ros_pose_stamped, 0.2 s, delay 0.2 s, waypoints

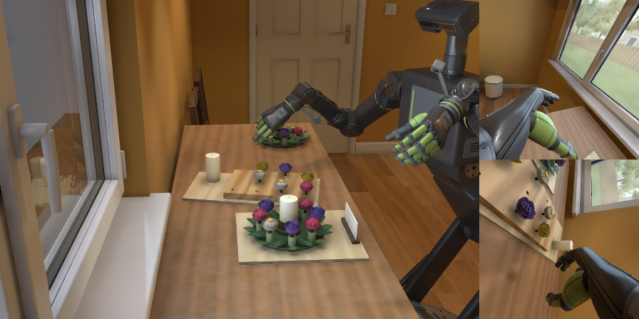R 464 -426 965, 38 -51 -77, 80 60 -1, 52, tips 15 13 125, 24 80 125, 6 81 125, -10 40 66, -21 39 60. L 441 330 1188, 78 -34 -53, -43 -90 -6, 96, tips 15 12 123, 21 -106 124, 4 -106 125, -13 -107 122, -28 -104 102. Base. Camera 1128 1278 1585, -30 -88 -36, -95 32 -1
right_pose: {position: {x: 0.4636, y: -0.4264, z: 0.9651}, orientation: {x: 0.419, y: 0.842, z: -0.155, w: 0.302}}
right_gripper: {position: 0.0525}
right_thumb: {thumb_x: 0.0147, thumb_y: 0.0129, thumb_z: 0.1246}
right_index: {index_x: 0.0240, index_y: 0.0803, index_z: 0.1252}
right_middle: {middle_x: 0.0059, middle_y: 0.0805, middle_z: 0.1252}
right_ring: {ring_x: -0.0096, ring_y: 0.0401, ring_z: 0.0658}
right_little: {little_x: -0.0212, little_y: 0.0390, little_z: 0.0598}
left_pose: {position: {x: 0.4408, y: 0.3300, z: 1.1882}, orientation: {x: 0.850, y: -0.210, z: 0.476, w: 0.080}}
left_gripper: {position: 0.0960}
left_thumb: {thumb_x: 0.0150, thumb_y: 0.0120, thumb_z: 0.1231}
left_index: {index_x: 0.0211, index_y: -0.1056, index_z: 0.1242}
left_middle: {middle_x: 0.0040, middle_y: -0.1062, middle_z: 0.1253}
left_ring: {ring_x: -0.0126, ring_y: -0.1069, ring_z: 0.1215}
left_little: {little_x: -0.0282, little_y: -0.1044, little_z: 0.1022}
base: {forward: 0.0000, left: 0.0000, turn_left: 0.000}

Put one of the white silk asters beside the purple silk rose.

right_pose: {position: {x: 0.4849, y: -0.3754, z: 0.9652}, orientation: {x: 0.400, y: 0.851, z: -0.149, w: 0.305}}
right_thumb: {thumb_x: 0.0148, thumb_y: 0.0130, thumb_z: 0.1246}
right_index: {index_x: 0.0240, index_y: 0.0800, index_z: 0.1252}
right_middle: {middle_x: 0.0059, middle_y: 0.0812, middle_z: 0.1252}
right_ring: {ring_x: -0.0096, ring_y: 0.0403, ring_z: 0.0658}
right_little: {little_x: -0.0210, little_y: 0.0389, little_z: 0.0598}
left_pose: {position: {x: 0.4404, y: 0.3293, z: 1.1886}, orientation: {x: 0.850, y: -0.210, z: 0.476, w: 0.080}}
